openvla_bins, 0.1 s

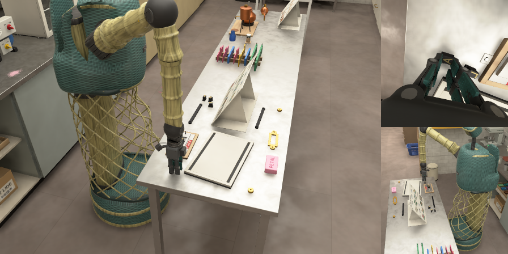R -68 189 1618, 1 80 59, 30 -57 77, 21. Base. Camera 1149, -1 -80 -60

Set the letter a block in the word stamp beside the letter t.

128 124 126 128 128 128 28 128 128 128
